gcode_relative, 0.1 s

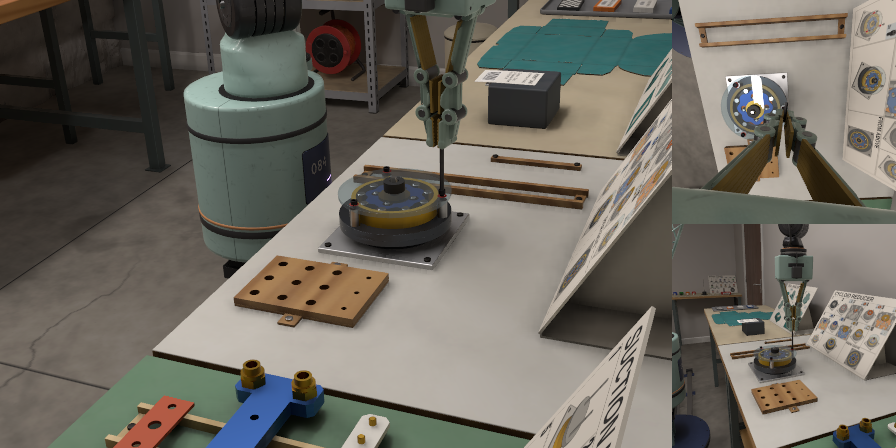R 566 -482 989, 0 0 -100, 98 -19 0, 4. Base. Camera 934 -1580 1413, -39 81 -43, 91 41 -6

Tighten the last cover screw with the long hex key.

G91 G1 X0.0 Y0.0 Z0.0 A-0.1 B0.0 C-8.9 S0.0
